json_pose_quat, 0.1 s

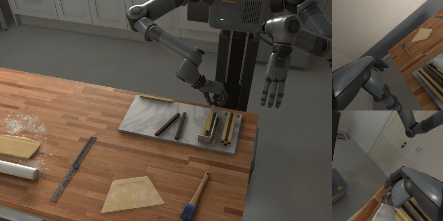R 466 -36 960, -4 13 -99, -28 95 13, 20, tips 17 28 124, 25 65 125, 6 64 125, -13 41 66. L 604 155 1172, 0 0 -100, -100 0 0, 96, tips 17 13 122, 29 -106 123, 6 -107 125, -18 -107 121. Base. Camera 1592 79 1979, -69 -20 -69, -27 96 -2
{"right": {"position": [0.466, -0.036, 0.960], "rotation": [0.010, 0.142, -0.988, -0.066], "gripper": 0.020, "thumb": [0.017, 0.028, 0.124], "index": [0.025, 0.065, 0.125], "middle": [0.006, 0.064, 0.125], "ring": [-0.013, 0.041, 0.066]}, "left": {"position": [0.604, 0.155, 1.172], "rotation": [0.000, -0.707, 0.707, 0.000], "gripper": 0.096, "thumb": [0.017, 0.013, 0.122], "index": [0.029, -0.106, 0.123], "middle": [0.006, -0.107, 0.125], "ring": [-0.018, -0.107, 0.121]}, "base": [0.000, 0.000, 0.000]}

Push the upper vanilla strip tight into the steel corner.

{"right": {"position": [0.462, -0.027, 0.960], "rotation": [0.018, 0.176, -0.980, -0.096], "index": [0.026, 0.065, 0.125], "middle": [0.006, 0.065, 0.125]}, "left": {"position": [0.605, 0.155, 1.171]}}
